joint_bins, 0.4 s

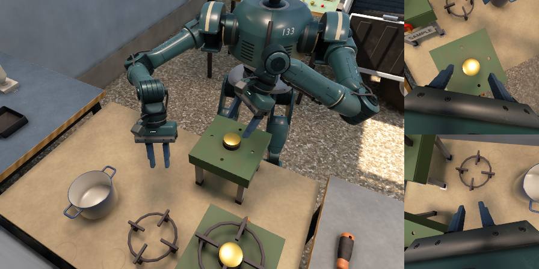R joints 72 43 -55 88 -113 86 26, 602 -243 201, 42 14 -90, 19 -98 -7, 32. L joints 80 12 -59 100 -108 99 28, 457 -42 266, 25 -31 -92, -78 -63 0, 80. Torso joints 354. Base. Camera 990 -11 803, -65 -17 -74, -24 97 -2

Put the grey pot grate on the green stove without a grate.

128 86 110 70 84 109 170 73 128 128 128 128 128 128 128 185 128 128 128 128
